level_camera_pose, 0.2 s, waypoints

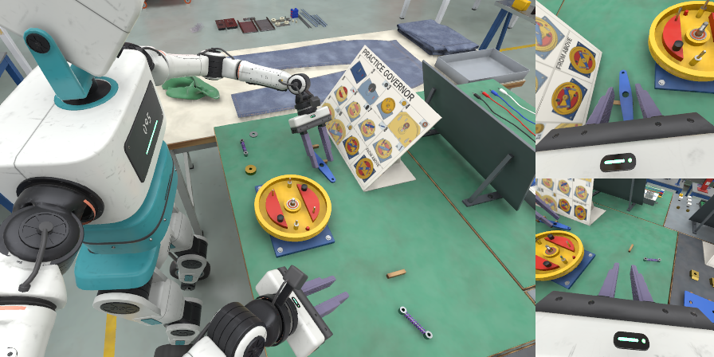R 131 579 201, 67 61 43, 54 0 -84, 27. L 180 698 668, 32 77 -55, -88 2 -48, 50. Base. Camera 735, 0 76 65, 100 0 0
R533645300567561543554500416027 L545674417532577445412502452050 B500500500

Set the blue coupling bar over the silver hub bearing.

L545677417533577445412503452010
